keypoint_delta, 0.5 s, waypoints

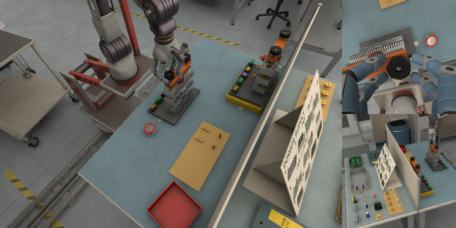R -49 508 541, 0 100 0, -76 0 -64, 40, tips 18 -28 146, 18 28 146, -18 28 147, -18 -28 147. Camera 766, -7 82 57, 100 8 0

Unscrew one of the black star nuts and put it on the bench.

R500500500493500457507500543t500509500i500489500m500489500r500510500
